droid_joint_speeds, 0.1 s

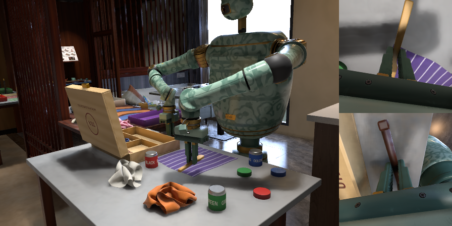R joints 66 65 -96 131 -149 88 -59, 307 -262 27, 0 0 -100, -97 -25 0, 12. L joints 91 25 -107 80 -117 82 -131, 535 143 66, 2 1 -100, 28 -96 0, 12. Torso joints 334. Base. Camera 1170 835 437, -61 -77 -21, -78 63 -5

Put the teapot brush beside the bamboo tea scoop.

[0.05, 0.02, 0.03, 0.04, 0.05, 0.05, -0.04, 0.92, -0.02, -0.02, 0.05, 0.36, -0.19, 0.12, 1.00, 0.92, 0.000, 0.000, 0.000, 0.00]
